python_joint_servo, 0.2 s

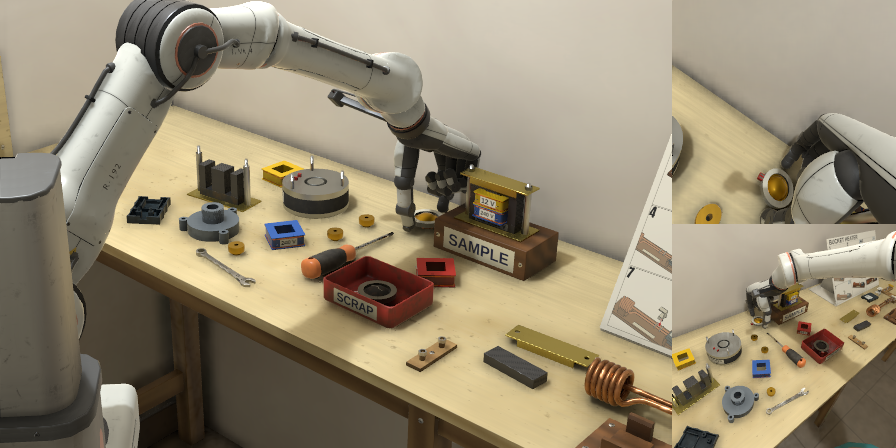R joints 49 35 80 -6 31 -11, 578 -555 25, 1 0 -100, 67 -74 1, 43, tips 21 22 177, 22 111 178, 9 62 105, -14 57 94, -31 55 85. Torso joints 371. Base. Camera -1066 -263 799, 90 -8 -43, -8 -100 1
arm.servo_j([0.853, 0.613, 1.404, -0.102, 0.546, -0.186])
arm.gripper.move(0.043)
arm.move_thumb(0.021, 0.022, 0.177)
arm.move_index(0.022, 0.111, 0.178)
arm.move_middle(0.009, 0.062, 0.105)
arm.move_ring(-0.014, 0.057, 0.094)
arm.move_little(-0.031, 0.055, 0.085)
torso.move(0.371)
base.move(0.000, 0.000, 0.000)

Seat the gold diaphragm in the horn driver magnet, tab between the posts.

arm.servo_j([0.853, 0.613, 1.405, -0.101, 0.542, -0.185])
arm.gripper.move(0.042)
arm.move_thumb(0.021, 0.025, 0.177)
arm.move_index(0.022, 0.110, 0.178)
arm.move_ring(-0.015, 0.057, 0.094)
arm.move_little(-0.030, 0.055, 0.085)
